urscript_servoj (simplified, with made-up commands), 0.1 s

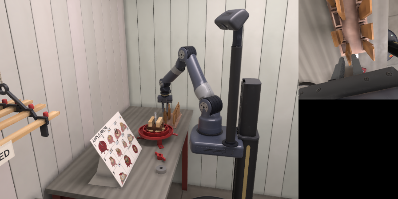R joints 40 41 89 0 50 45, 410 -298 127, 0 0 -100, -100 -9 0, 21. Torso joints 577. Base. Camera 20 1513 817, 26 -92 -31, -96 -26 -3
servoj([0.6993, 0.7111, 1.5462, -0.0025, 0.8802, 0.7857])
rq_move(207)
set_torso([0.577])
set_base([0.000, 0.000, 0.0000])

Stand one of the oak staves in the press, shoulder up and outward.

servoj([0.7000, 0.7308, 1.5508, -0.0026, 0.8559, 0.7852])
set_base([0.000, 0.000, -0.0001])
